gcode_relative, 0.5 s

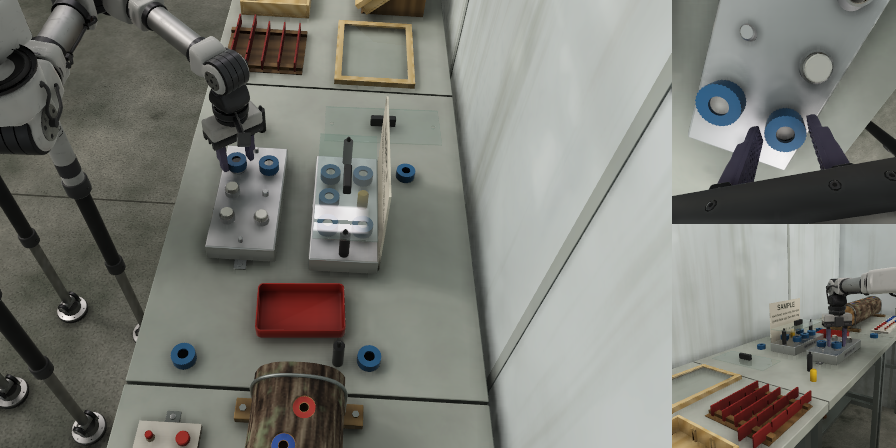R 498 244 68, -1 0 -100, -57 -82 0, 50. Base. Camera 956 -529 968, -18 60 -78, 94 33 4

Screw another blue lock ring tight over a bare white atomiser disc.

G91 G1 X-0.2 Y0.3 Z0.0 A0.0 B-0.7 C61.8 S49.8
